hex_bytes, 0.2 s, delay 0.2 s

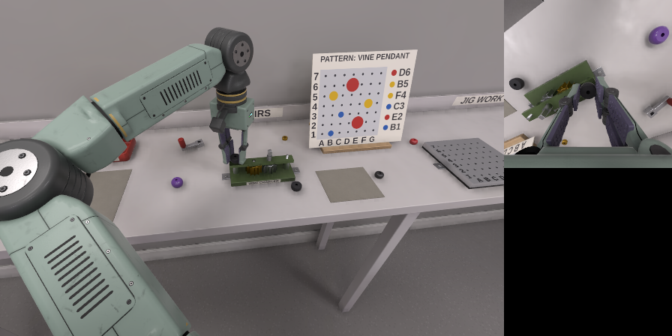R -42 372 479, 0 100 0, -93 0 36, 25. Camera 445, 0 66 76, 100 0 0

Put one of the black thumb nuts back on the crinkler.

7FE7F8805800800800B5C
